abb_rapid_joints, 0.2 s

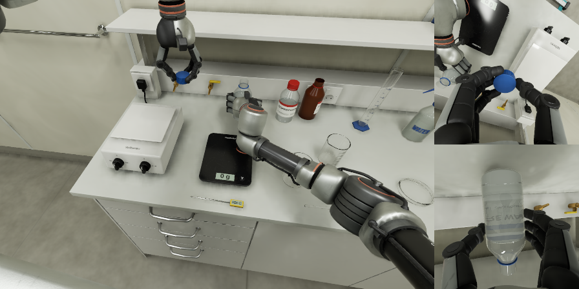R joints 58 0 -79 58 -9 -43 -12, 820 80 95, 89 24 -38, -26 97 0, 64, tips 0 -44 145, 23 35 147, 0 38 147, -23 36 147. L joints 119 32 -121 69 -62 86 147, 637 239 287, 0 0 -100, -45 89 0, 32, tips 0 22 144, 23 -14 144, 0 -28 147, -23 -16 144. Torso joints 766. Base. Camera 128 18 594, 66 15 -74, 23 -97 0
T_ROB_R: MoveAbsJ [57.8,-0.2,-79.1,58.1,-9.4,-43.1,-11.8], vmax, fine, tool0;
T_ROB_R: g_MoveTo 64.1;
T_ROB_R: Set_thumb [0.0,-44.2,145.0];
T_ROB_R: Set_index [23.0,35.3,146.8];
T_ROB_R: Set_middle [0.0,37.6,146.6];
T_ROB_R: Set_ring [-23.0,36.4,146.8];
T_ROB_L: MoveAbsJ [119.1,31.8,-121.3,69.4,-62.0,85.8,146.8], vmax, fine, tool0;
T_ROB_L: g_MoveTo 32.0;
T_ROB_L: Set_thumb [0.0,22.1,144.1];
T_ROB_L: Set_index [23.0,-13.7,143.6];
T_ROB_L: Set_middle [0.0,-27.6,146.6];
T_ROB_L: Set_ring [-23.0,-15.6,144.3];
Set_torso [765.7];
Set_base [0.0,0.0,0.0];

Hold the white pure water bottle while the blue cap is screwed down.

T_ROB_R: MoveAbsJ [58.2,1.4,-78.5,64.2,-7.7,-47.6,-13.8], vmax, fine, tool0;
T_ROB_R: g_MoveTo 49.2;
T_ROB_R: Set_thumb [0.0,-11.3,137.0];
T_ROB_R: Set_index [23.0,17.1,143.0];
T_ROB_R: Set_middle [0.0,18.5,143.6];
T_ROB_R: Set_ring [-23.0,17.4,142.9];
T_ROB_L: MoveAbsJ [119.2,31.8,-121.2,69.6,-62.0,85.7,147.0], vmax, fine, tool0;
T_ROB_L: g_MoveTo 17.3;
T_ROB_L: Set_thumb [0.0,-1.5,134.7];
T_ROB_L: Set_index [23.0,-9.4,141.9];
T_ROB_L: Set_middle [0.0,0.8,136.0];
T_ROB_L: Set_ring [-23.0,-7.2,140.9];
